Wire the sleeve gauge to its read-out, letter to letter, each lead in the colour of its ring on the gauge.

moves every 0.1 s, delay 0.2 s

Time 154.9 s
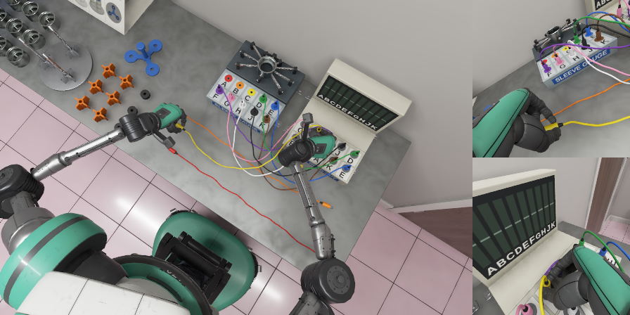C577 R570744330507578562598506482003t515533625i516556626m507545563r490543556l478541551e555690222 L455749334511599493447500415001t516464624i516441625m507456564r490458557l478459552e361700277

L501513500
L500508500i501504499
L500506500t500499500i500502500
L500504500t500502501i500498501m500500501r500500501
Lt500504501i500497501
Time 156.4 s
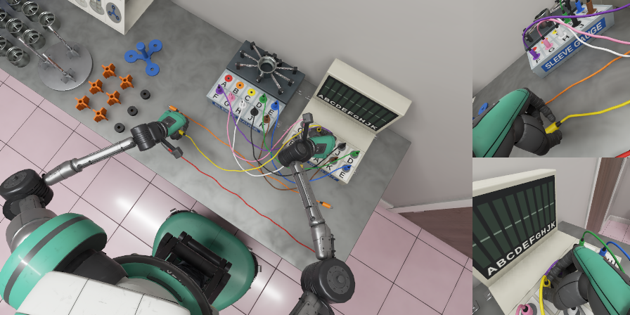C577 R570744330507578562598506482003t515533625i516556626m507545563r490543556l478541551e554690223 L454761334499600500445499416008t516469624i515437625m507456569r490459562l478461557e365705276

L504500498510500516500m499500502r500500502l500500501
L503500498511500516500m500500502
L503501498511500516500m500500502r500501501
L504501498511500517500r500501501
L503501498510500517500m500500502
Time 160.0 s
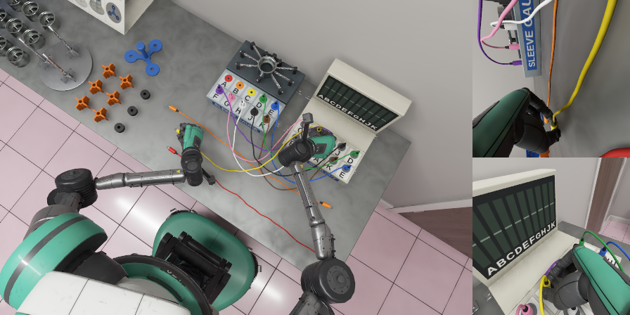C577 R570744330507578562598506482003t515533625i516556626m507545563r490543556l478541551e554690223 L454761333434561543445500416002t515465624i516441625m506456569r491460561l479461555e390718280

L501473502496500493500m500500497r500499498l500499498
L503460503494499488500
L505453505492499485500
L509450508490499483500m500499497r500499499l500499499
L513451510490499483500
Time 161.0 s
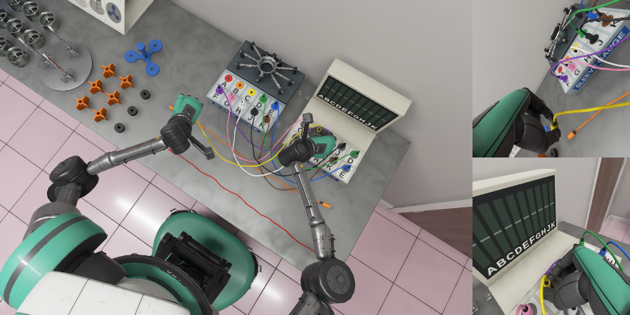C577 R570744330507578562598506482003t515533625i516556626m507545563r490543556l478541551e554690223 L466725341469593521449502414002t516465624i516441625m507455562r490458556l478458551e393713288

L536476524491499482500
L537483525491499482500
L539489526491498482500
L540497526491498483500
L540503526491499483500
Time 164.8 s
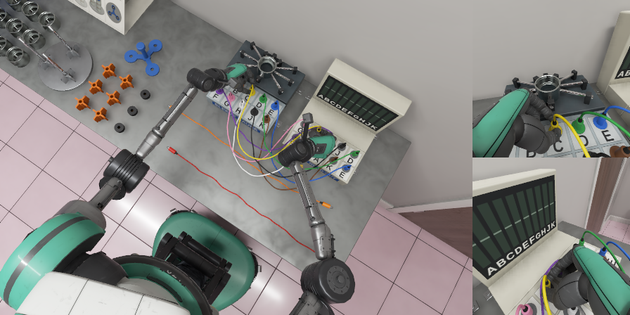C577 R570744330507578562598506482003t515533625i517556626m507545563r490543556l478541551e554690223 L514746368549584478457502410002t516465624i516441625m507455562r490458556l478458551e427710291

R500510500 L499512499i505525488r499499500
R500514500m500501499 L499515499t502475489l500500499
R500516500 L499516499
L499514499
R499513499
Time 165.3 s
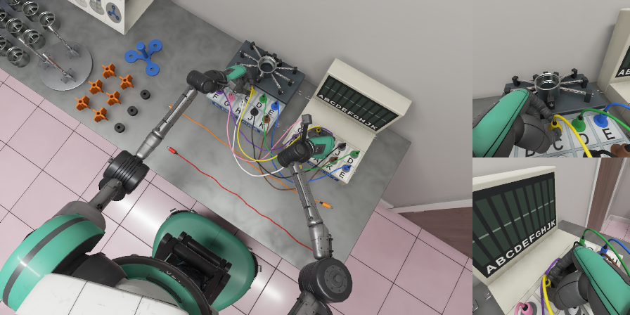C577 R570746331508577563598505482001t515534625i517556626m507545563r490543556l478541551e553691223 L514747368550584479457503410001t517464624i516442625m507456563r490457556l478458551e427710290

hold
hold
R499505500t502526490i504473488 L499506499t499480492i504523490m500499499
R499499500t502524491i504476489e503495500 L499499499t499483494i504520492
R499497501t501522492i503477490 L499498499t499485495i503519493
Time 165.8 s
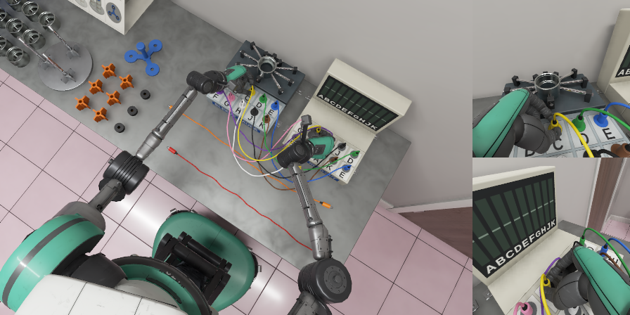C577 R570746331508577563598505482002t516534625i517557626m507545563r490543556l478541551e553691223 L514747368550584479457503410000t518463623i516441625m507455563r489457556l478458551e427710290

R499496500t502520493i503478491 L499496499t498486495i500518493
Ri503479492 Lt499486495i499517493
Rt503519494i502480492 Lt500490497i501513495
Rt502513496i501486495m500499503r500499502l501500501 Lt502497499i502505499
Rt502504498i500498497m500498507r500496504l501499503 Lt502500500i502500500
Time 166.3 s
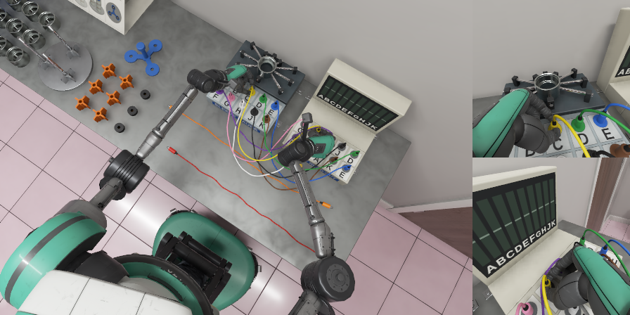C577 R570745331507578562598506481002t514534625i517557627m507545563r490543556l478541551e554690223 L514747368549584478457501410001t515464624i516441625m507455562r489457556l478458551e427711290

Rt501497500i498505499m499500508r500498508l501498507 L499498499t501501500i502499500
Rt502496500i499506499m500498505r500499507l500499504 Lt501501500i501498500
Rt502495500i499506499m500500502r500500505l500499502 Lt501502500i501498500
Ri499505499m500500502l500500502 Lt500502500
Rm500500502
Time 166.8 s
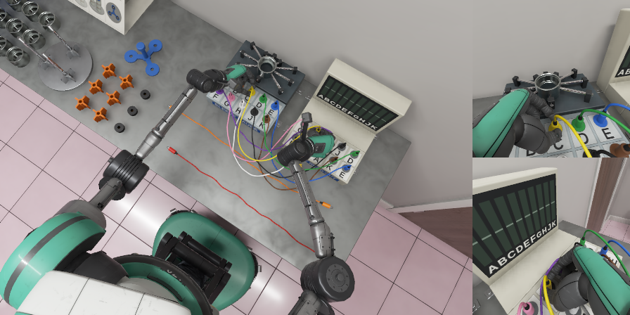C577 R569744331507578562598506482006t515532624i516562625m506544571r490540564l478540557e554690223 L513746368549584478457501410005t517466624i519438626m507455562r489457556l478458551e427710290

Rt500497500m500500502r500500501
Rt500503499i500499500m500500502l500500501 Lt499501500i498500500m500501504r500502503l500501503
Rt500510498i501493499m500500499r500501498l501500499 Li497499500m500501506r501502504
Rt501515496i502488497m500500497r500500497l501500497 Lt498502500r500502507l501502506
Lm500500506r500501505l500501504
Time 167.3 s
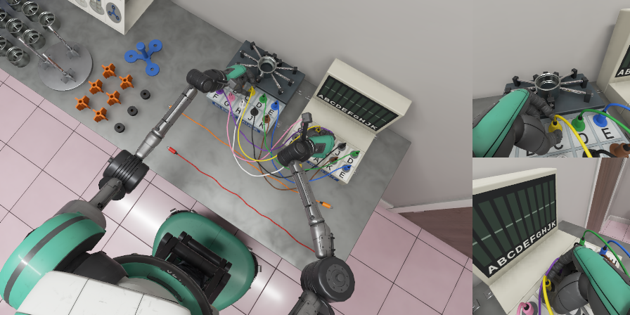C577 R569744331507578562598505482008t516531624i515564624m507544573r490540566l478540559e554690223 L513746368549584478457501410007t517468624i518437626m507455564r490458558l478459552e427710290

Rm500500497r500500497 Li499500499m500500503r500500504l500500503
R501499499t501508498i501494498m500500497r500500497l500500498 L500499500r500500502l500500502
R500492497t500507498m500500497l500500498 L497492501i499500500m499500502r500500502
R500485494499499500500t500506499i500496499m500500497r500500497l500501498 L494483502500500501500
R500476491494495497500t500504499i500497500m500500497l500501498 L490475502503500505500m500500502r500500501l501500501
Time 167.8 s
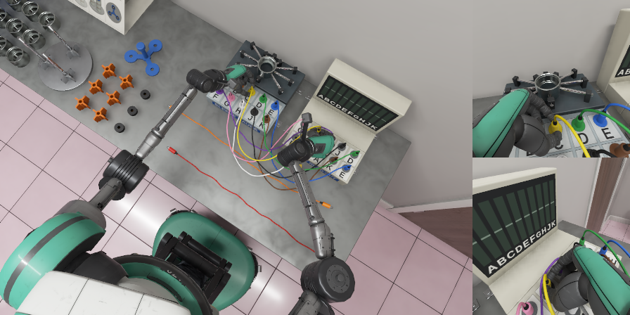C577 R569744331507578562598506482001t516535623i516560624m507544569r491540561l479540555e554690223 L513746368549584478457501410009t515470624i516437625m507456571r490459564l478460558e427710290

R499473488489492494500t499490503i498507503m500500503r500500502l500499506 L487470501505501510500m500500502r500500501
R499471487486490492500 L484469500507501513500
R499473485485489492500t500491502 L482471500507501513500l500501501
R500474483485489492500i500502500m499500502r500500502e513480493 L480474499507500513500
R500482486489492494500m499500502r500500502 L484482499505500510500
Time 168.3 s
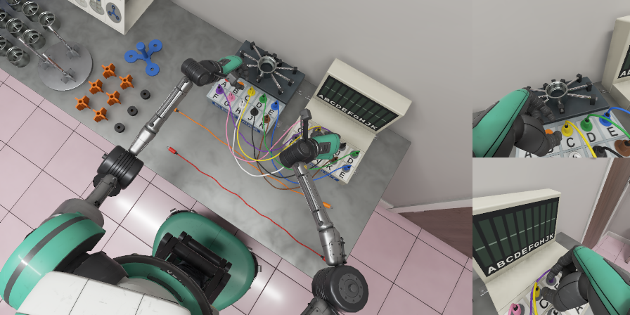C577 R569732325508586550600495493007t515531625i515563626m507544570r491540562l479539559e559685220 L507733369537592484456502410009t515470624i515436626m506456574r490460566l479460559e423709293

R500492493494496497500m500500502 L492492499
Rm500500502r500500502 L499498500500501502500
R500500501500500500500m500500502 L501500500
Rm500500502r499500502
hold
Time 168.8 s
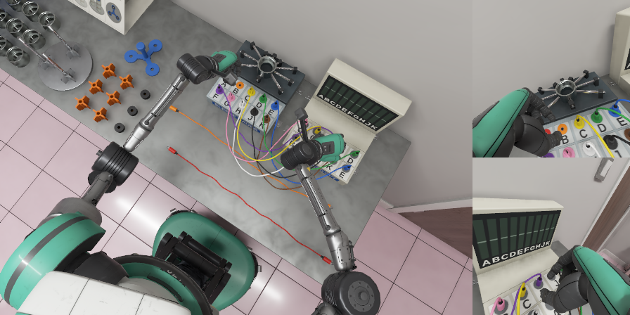C577 R569726320510591539599488504009t515530625i515564625m506543572r491540565l479539560e563679218 L501727369526596490456502410009t515470624i515436626m506456574r490460566l478461560e420707295

R500500499
R500497497498499499500 L497497499501500501500
R500492491495496497500 L490492498502500505500
R501488486492494495500 L484488497504500507500
R501487484491493495500 L482486496505501508500
R501486482489492494500 L480488495505501509500
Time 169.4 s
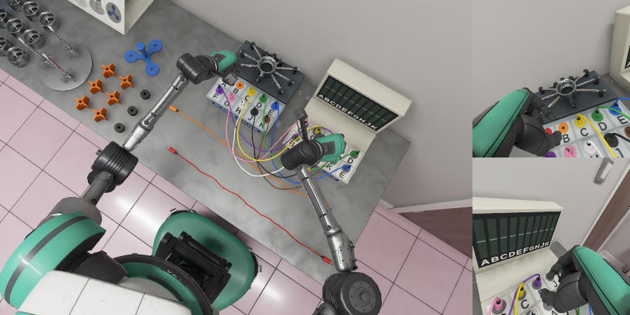C577 R569725318511592537599486506009t515530625i515564625m506543574r490540566l479539560e564678217 L500726369523597491456502410009t515470624i515436626m506456574r490460566l478461560e419707296

R500486478487491493500 L476488495505501511500
R501489474486490492500 L472491494506500513500
R502492472485490492500 L470493492506500514500
R502497471485489492500 L470497491506500514500
R502500471485489492500e508489484 L469500491507501513500
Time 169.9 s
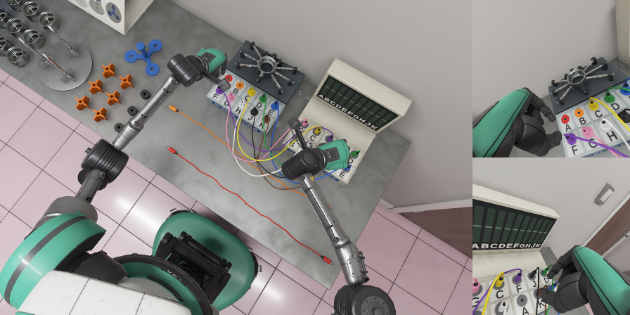C577 R570719307518596520594478524009t515530625i515564625m506543574r490540566l479539560e568673211 L488720367506600500454503411009t515470624i515436626m506456574r490460566l478461560e412706297

R501505472485490492500 L469504491507501513500
R501507473485490492500 L470507491506501514500
R502512473485489492500 L471510491506500514500
R502514475485489492500 L472513491506500514500
R502517476485490492500 L474515491507500513500
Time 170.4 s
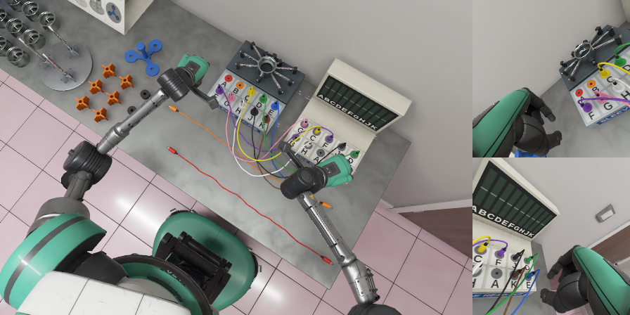C577 R572720292530595499584474547009t515530625i515564625m506543574r490540566l479539560e572669203 L471721362482598512453502412009t515470624i515436626m506456574r490460566l478461560e401707295

R501520478485490492500 L475518491507501513500
R501523480485489492500 L477522491506501513500
R501526483485489492500e501502497 L479525492506500514500
R501528485485490492500e499503503 L482527493507500514500
R500529488486490492500 L484529494507500513500
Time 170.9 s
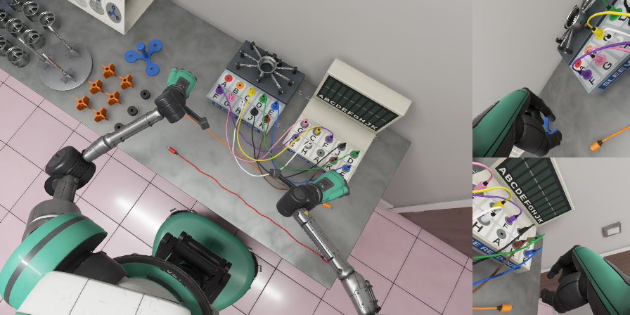C577 R573729280546587482569478569009t515530625i515564625m506543574r490540566l479539560e574670198 L457729358460589524451502413009t515470624i515436626m506456574r490460566l478461560e389707292

R500529491486489492500 L488530495506501513500
R499528493485489492500 L492530496506501513500
R499526496485489492500 L496528497507500513500
R499521498486489492500 L498524498507500513500
R499515499488491493500 L500517498506500511500
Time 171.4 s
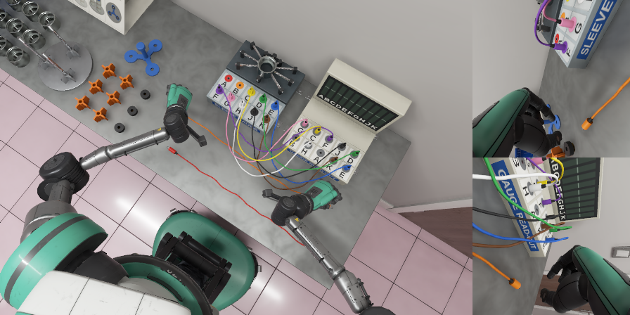C577 R574743273562573471552489585009t515530625i515564625m506543574r490540566l479539560e572673200 L449743356441574534450500413009t515470624i515436626m506456574r490460566l478461560e386710288

R499507500e497499509
L500502500501500502500
hold
hold
R499512500 L501511499499503500500
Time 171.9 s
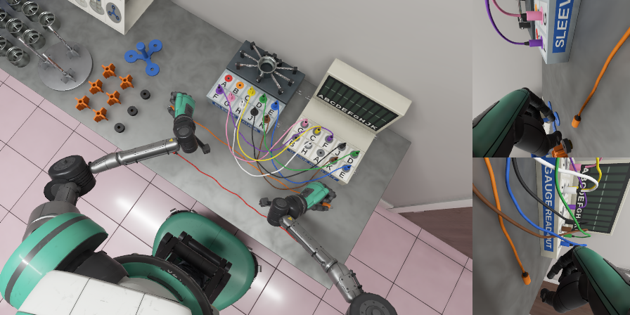C577 R574749273572561468541499591009t515530625i515564625m506543574r490540566l479539560e571674205 L448750355431561539451500413009t515470624i515436626m506456574r490460566l478461560e389712287

R499524501 L501523498499505500500
R499526500 L500526498
R500519500 L500519500
R500513500 L500513500e501500500
R500510500 L500510499
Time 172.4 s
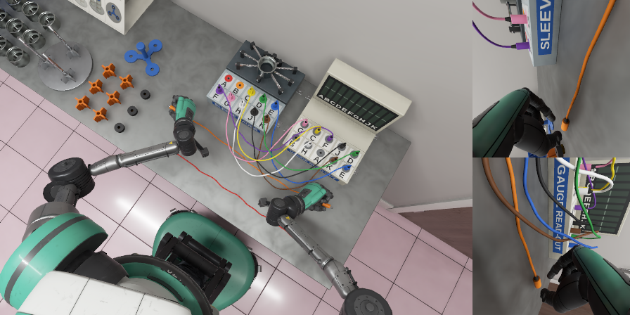C577 R574756273572562468541499591009t515530625i515564625m506543574r490540566l479539560e569678207 L448757355433561541447499415009t515470624i515436626m506456574r490460566l478461560e389713286

R500505500 L500505500
R500503500 L500503500
hold
hold
Rt500503500i500498500 Lt500498501i500504500
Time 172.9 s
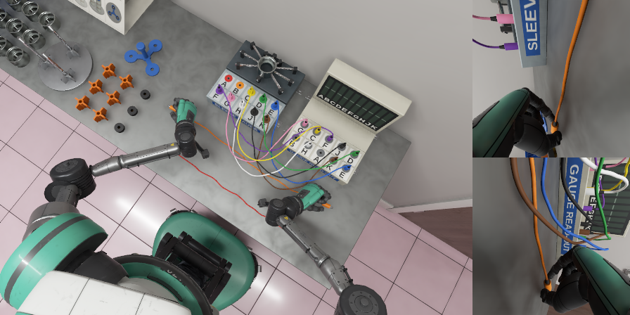C577 R574761273572562468541499591009t515530625i515564625m506543574r490540566l479539560e568681207 L448762355433561542447499415009t515470624i515436626m506456574r490460566l478461560e389714285

Rt500506500i500495500 Lt500496501i501506500
Li501507500
Rt501506500i501494500 Lt500494500i501507500
Rt501503500i501494500 Lt500493499i501508499
Rt501504499i501495499 Lt500495498i501506498
Rt501508497i501491497m500500498r500501498l500500498 Lt501491497i502510496m500501499r500500498l501500498
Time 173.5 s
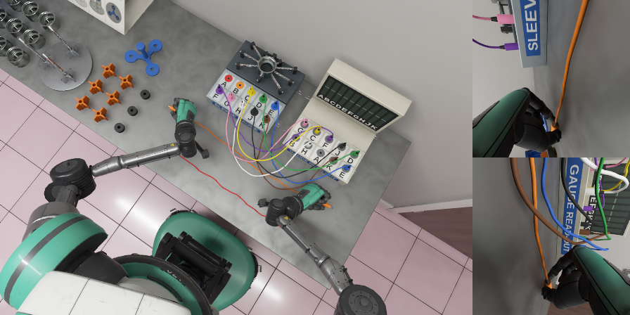C577 R574761273572562468541499591003t515534625i515561626m506543574r490540566l479539560e568681207 L448761355433561542447499415004t515467625i515440627m506456574r490460566l478461560e389714285

R500501499t501512496i502488495m500500497r500500497l501500497 Lt502488496i503514495m500500497r500500497
Rt501512496 Lt502487496l501499497
Rt501513496i502487495m500500497r500500497l501501497 Li502514495m500500497r500500497
Ri502487496m500500497r500500497 Lm500500497r500500497l501500497
Rm500500497l501500498 Lm500500497l500500498
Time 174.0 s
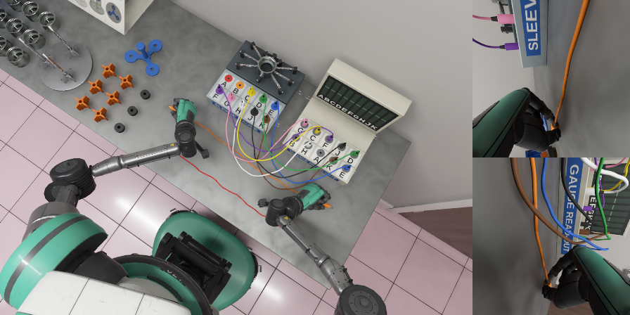C577 R574761273572562468541499591001t515536624i516560626m507544571r490540564l479539557e568681207 L448761355433561542447499415001t515465625i516441626m506456571r490460564l479461557e389714285

Rm500500497r500500497l500500498 Lt501489497i502512496m500500497r500500497l500500498
R499498499500500501500 L500498499t501487496i502514495m500500497l500500498
R497488496501500504500m500500497r500501497l500500498 L497487494498500497500m500500497r500499497l500499498
R493477491502500507500t501510497i502489496m500500497l500501498 L493475487497500494500t502489497i502512496m500500497r500499497l500499498
R484473480504500511500t501507498i501492498m500500497r500501498e514481472 L484471473495499490500t502490497i502510497m500500497l500499498
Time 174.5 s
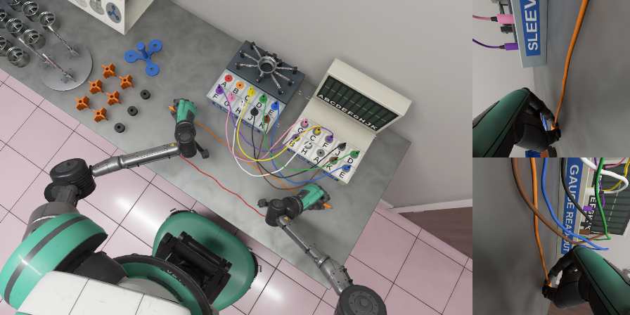C577 R573760273571562468541499591001t515536624i516559626m507544567r490540559l479540554e569680206 L448761355433562541447499415001t515465625i516442626m506456567r490460560l479460554e388713285

R474476469505499514500t501506498i501493498m500501499r500502499e514482464 L477476460493499487500t502489497i502512496r500499498
R469480463506499515500t501507498i501492498r500501500e513485458 L473479453492499485500t501488496i502513496m500499498l500499499
R469481462505499516500t501509498i501491497r500501500 L474478454492499485500t501487496r500499499
R475474467505499516500t501510497i502490496l500501500 L479467463491498485500i502513495r499498499
R481464476505499516500t501511497i502488496m500500499r500501499l500501499 L487456476491498486500e466450503
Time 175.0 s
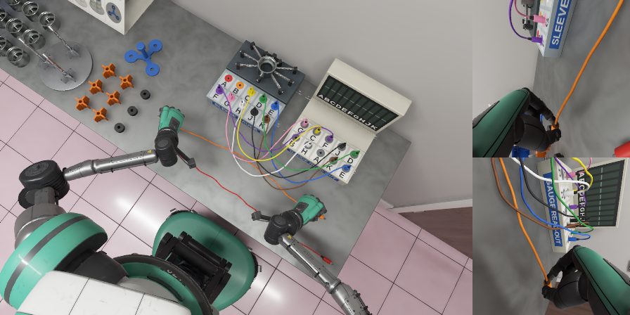C577 R564750262559577474540500592002t515535624i516560626m507545564r490542557l478541552e574673192 L440750340446576535447501415002t515466625i516442626m506455563r490458556l478459551e371706282

R490456492506499516500t501512496i502488496 L501450493491498486500
R497454508506499517500t502513496i502487496 L515450509491499486500
R502457524505499517500m500500499 L527455521491499485500
R502462535505499516500t501511497i502489497r499501499 L534462527492499485500t501491497i501510497
R502469542505499516500t501507498i501493498 L538469530492499485500t501494498i501507498m500501501r500501501
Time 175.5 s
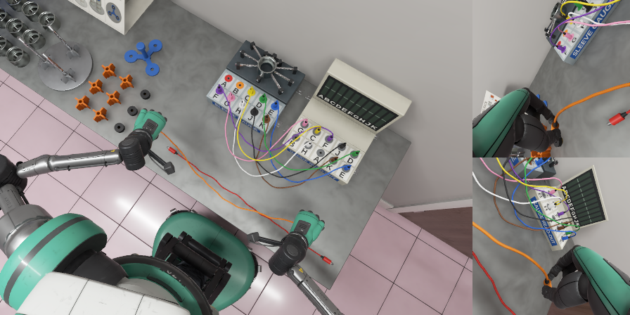C577 R555733254535592484537502593001t515536625i516559626m507545564r490543557l478542551e576665170 L438730330467592521449502414002t515465625i516442626m506455563r490457556l478458551e357687283

R501474545506499516500t501506498i501494498m500500501r500500501l501500501e502488520 L540474531492499485500m500501502r500501502l501501502
R501479547506499516500t501507498i501493498m500499502r500499502l501499502e502491523 L542479532492499484500t501493498m500501503
R501482548506499516500t501508497i501492497e501495526 L543483532492499484500t501491498i501509498
R501486548506499516500t501510497i501490497m500500501e500498528 L544487533492499485500t501490497i501510497m500500501
R502490549507499516500t501511497i501489497m500501499r500500499l500501499 L545492533492499485500t502489497i502511496m500499499r500499499l500499499
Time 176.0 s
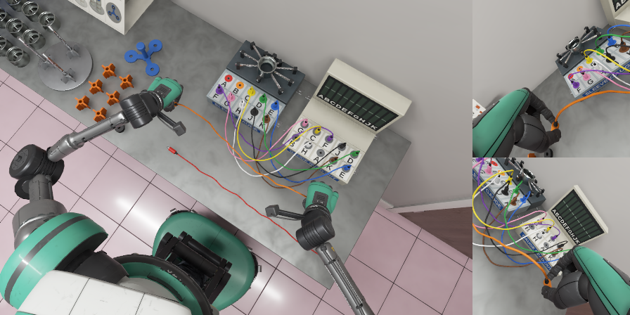C577 R554718275508599493534504594002t515535625i516560626m507545564r490543557l478541552e576659176 L458715344492600506451502413002t515466625i516442626m506456564r490458557l478459552e376698292

R502495550507499516500t501512496i502488496r500501498 L545498534493498485500t502488496i502512495m500499498
R501499551506499516500t501513496i502487496l500501498 L544503534493498484500t502487496i502513495r500499498
R501505550506499516500m500500499 L543512533493498485500m500500498l500500499
R501511549506499516500 L541520532493498485500
R501520546507499515500 L537531529493498485500
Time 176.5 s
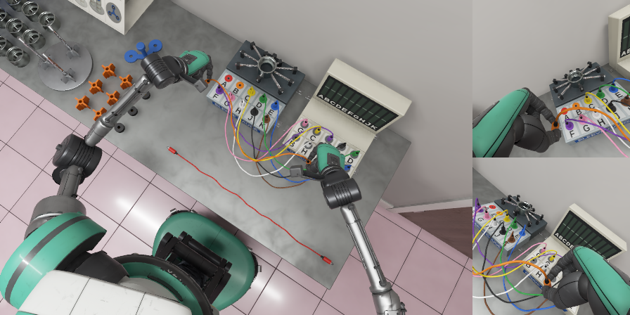C577 R553713303476597504531504595001t515536624i516559626m507545564r490543556l478542551e575662196 L485712362521597490453501412002t515466624i516442626m506455564r490457557l478458552e403701300

R501528542507499515500 L531540526493498484500
R502536532506499515500 L522546519492498484500
R502540522506499516500 L513548513492498485500
R502539511506499516500 L504544508493498485500
R502533504506499514500 L499536504493498486500
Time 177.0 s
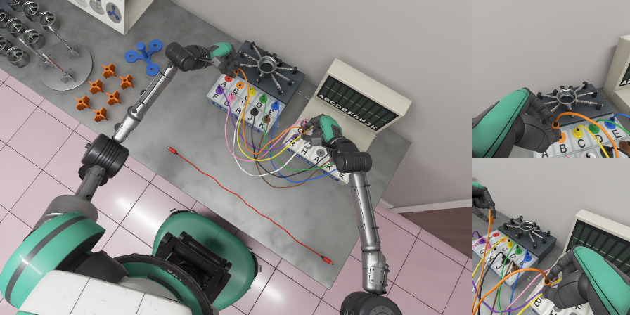C577 R553722324452587512527502596001t515536624i516559626m507545563r490543556l478542551e569673209 L502726373544587479455501411002t515466624i516442626m506455563r490457556l478459551e416703299

R501519500504500509500 L497522502496498491500
hold
R499501499t502511497i502489496 Lt501489497i502511497
Rt501508498i501492498 Lt501492498i501507498
Rt501506498i501493498m500500501r500499501l501499501 Lt501493498m500501502r500501501l501500501
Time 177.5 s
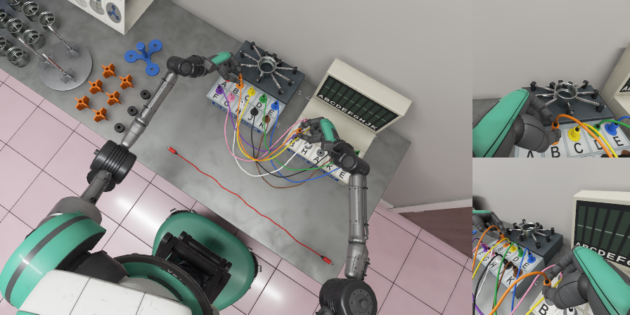C577 R553734327436575517526500597001t514536624i516559626m507545563r490543556l478542551e564686213 L503740376560575472457501410002t515466624i516442626m506455563r490457556l478459551e419707296

Rt501507498m500499502r500499502l501499502 Li501507498m500501503r500501502l501501502
Rm499499503
Rr500500502 Lm500500502r500500502
R501504499 L500501499
R502513498499500501500e497503502 L500502499
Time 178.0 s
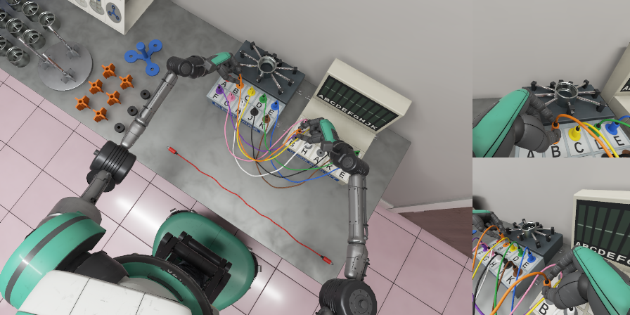C577 R553734327436575517526500597002t515535625i516559626m507544565r490542558l479541553e564686213 L503740376559575472457501410002t515466625i516442626m507456565r490458558l478459553e419707296

R502518497e496505503 L500503499
R502516499 L500503500501500501500
R499510502 L501503499
R495505506 L501503499501500501500
R493501509 L500504499
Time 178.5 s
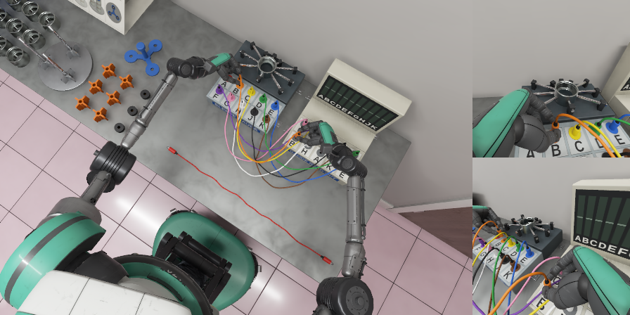C577 R553740326435574516526501597002t515535625i516559626m506544566r490542559l479541553e562688214 L503741375559576473457501410002t515466625i516442626m507456566r490458559l478460553e419707296

R492500510 L500505500
R494499508 L500506500
L500505500
R502499496 L500504500
R508498489t501508498i501492498m500500501l500500501 L499505499
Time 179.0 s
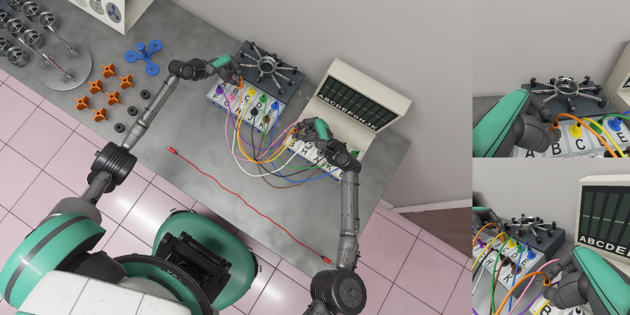C577 R550741330435575516526501596002t515535625i516559626m506544566r490542559l479541553e559688218 L504743375558577473457501410002t515466625i516442626m507456566r490458559l478460553e419707295

R510499488t501509497i501491497 L499505499l500500501
R507499493t501507498i501493498 Lt500492498i501509497
Lt500491498i502511497m500500499r500500499l500499499
R500500500 Lt500490497i502512496m500500498r500500498
Lt500488497i502512496l500499498
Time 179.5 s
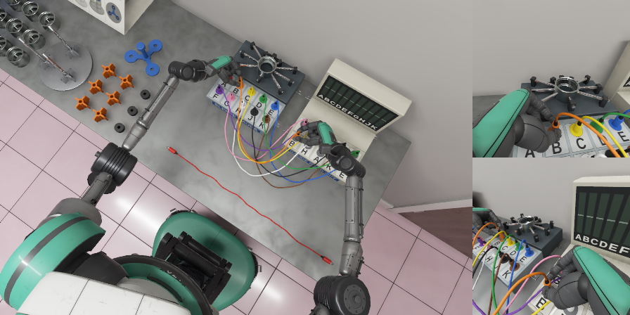C577 R553741327436575517526501596001t515535625i516559626m506544567r490542559l478541554e561688214 L503744375559576474457502410002t516466624i516442626m507456566r490458559l478460554e419707295

Lt500487496i501513495m500499498r500499498
R501501500
R501503500501500501500
R500505501 Lm500500499
R500506501 L500505500
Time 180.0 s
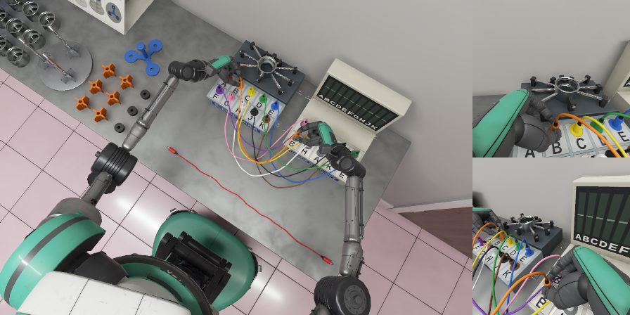C577 R553741326436575517526501597002t515535625i516559626m506544567r490542559l478541554e562688214 L503744375559576474457502410002t516466625i516443626m507455564r490457557l478458552e419708295

R501506500
R501506500
Rt500509498i501492498 L500505499
R500505500t500510497i501491497m500501499r500500499l500500499
Rt500511497i502490497m500501498r500500498
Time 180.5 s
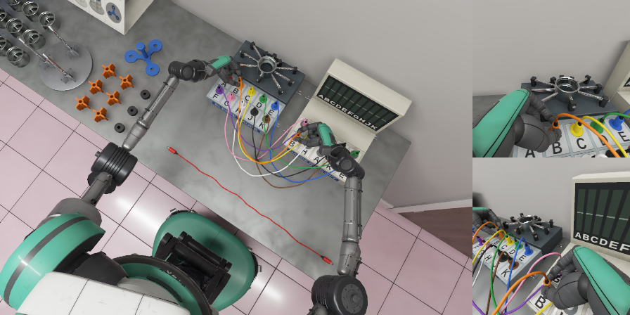C577 R553743327435574518526500596001t516535625i516559626m506544567r490542559l478541554e560690215 L503744375559576474457502410002t516466625i516442626m507455563r490457556l478458552e420707295

Rt500512496i502488496m500501497l500501498
Rt500513496i502487496r500501498
Rt501520493i503480492
R500504501t502527488i505473487
R500505501t502528488i505473487
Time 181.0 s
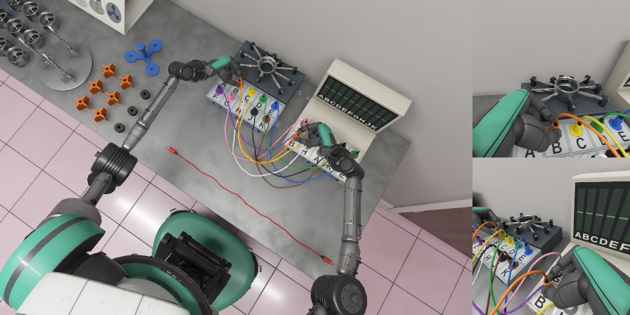C577 R553743327435574518526500596001t516536625i516559626m506545564r490542557l478542552e560690215 L503744375559576474457502410002t516466625i516442626m507455563r490457556l478458552e420707295

R500506500l500500499
R500507500m500500499
hold
R499506500 L500505500
hold
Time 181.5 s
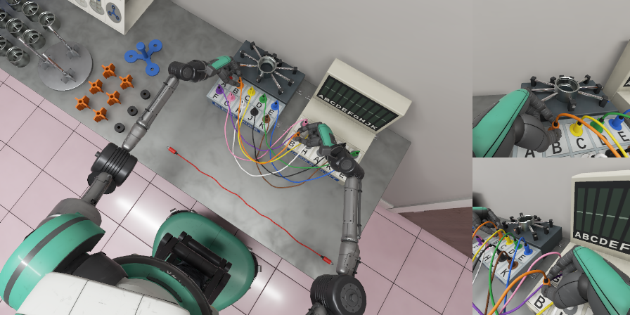C577 R553743327435574518526500596000t516536624i517558626m506545564r490543557l478542551e560690215 L503744375559576474457502410002t516466625i516442626m507455563r490457556l478458552e420707295

hold
Rt502529487i504472486r499500499 L500506500t500480492i503520492m500500501
R499507499 L500507500t501471488i505528487
R499509499 L500509500i506528486
R499511499 L500511500m500500499
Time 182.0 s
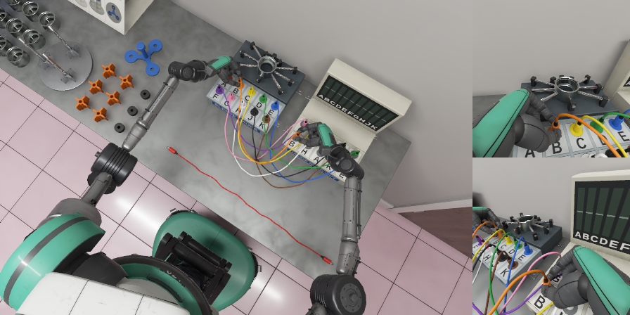C577 R553743327435574518526500596000t517536624i517558626m506545563r490543556l478542551e560690215 L503744375559576474457502410002t516466625i516442626m507455563r490457556l478458552e420707295

R500511499 L500511499t502472488
R500512499 L500512499500500501500
R500512499
R499512499 L501512500
hold
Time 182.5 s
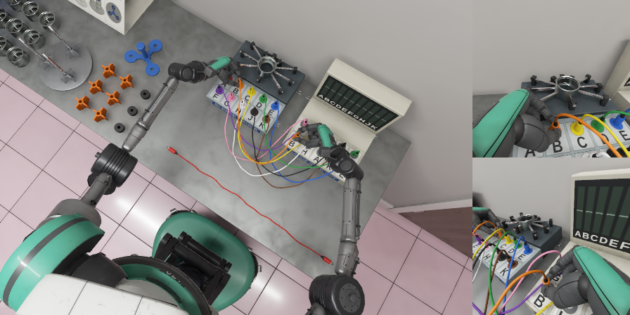C577 R553744326435574518526499596000t517536624i517558626m506545563r489543556l478542551e560691215 L503745375560576474458503410001t516465624i516443625m507455563r490457556l478458552e420708295

hold
L501512499
L502513499
L502514499
L501516499
